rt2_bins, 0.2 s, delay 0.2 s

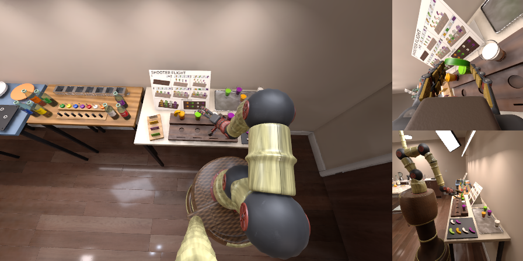R 506 -85 175, 84 16 -52, -39 -50 -78, 69. Camera 31 168 1019, 41 -16 -90, -37 -93 0

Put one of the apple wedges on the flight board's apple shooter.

0 128 128 121 129 128 129 124
